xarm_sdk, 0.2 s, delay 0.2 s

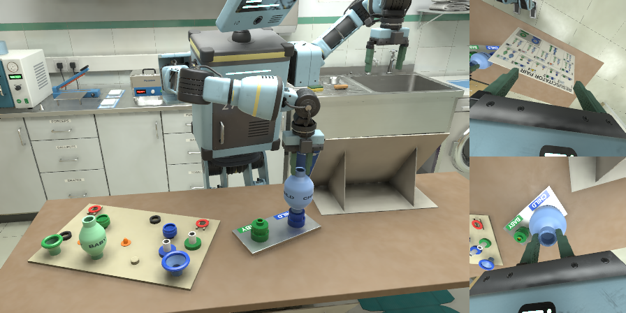R 476 36 207, 0 -1 -100, 23 97 0, 32. L 339 391 462, 0 0 -100, 0 100 0, 110. Base. Camera 1298 -424 700, -86 27 -43, 30 95 -1
right.set_servo_cartesian([476.1, 36.0, 207.0, -179.8, 0.3, 166.7])
right.set_gripper_position(249)
left.set_servo_cartesian([338.8, 390.9, 462.3, 179.9, -0.1, -180.0])
left.set_gripper_position(850)
base.move(0.0, 0.0, 0.0)

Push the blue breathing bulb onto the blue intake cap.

right.set_servo_cartesian([475.9, 36.2, 189.9, -179.7, 0.3, 166.7])
right.set_gripper_position(0)
left.set_servo_cartesian([339.2, 391.0, 462.2, 179.9, -0.1, -180.0])
base.move(-0.1, -0.1, 0.0)
